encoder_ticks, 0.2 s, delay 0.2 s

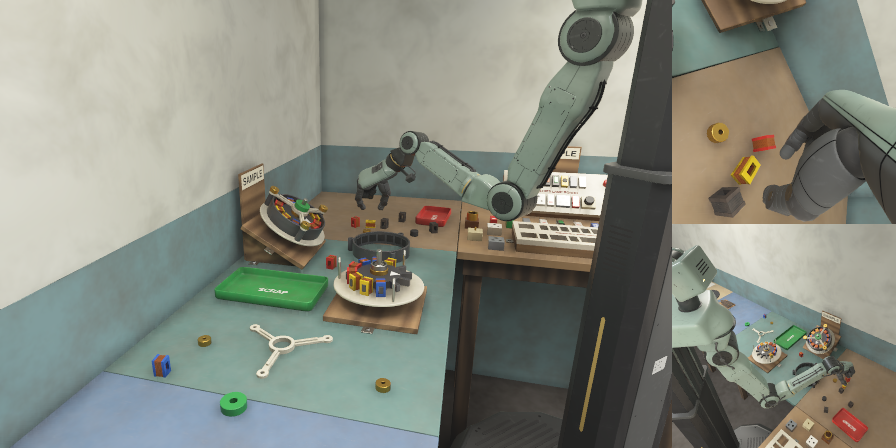R joints -13 15 100 11 -73 -51, 662 169 75, 34 -22 -91, 55 84 0, 22, tips 19 28 149, 20 85 150, 8 53 90, -13 49 80. Torso joints 654. Base. Camera -581 990 512, 83 -46 -32, -48 -87 0
1896,2213,3188,2170,1218,1472,22,19,28,149,20,85,150,8,53,90,-13,49,80,654,0,0,2048

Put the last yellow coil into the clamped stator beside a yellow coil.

1936,2204,3183,2301,1214,1235,22,19,27,149,19,85,150,8,53,90,-13,49,79,654,0,0,2048
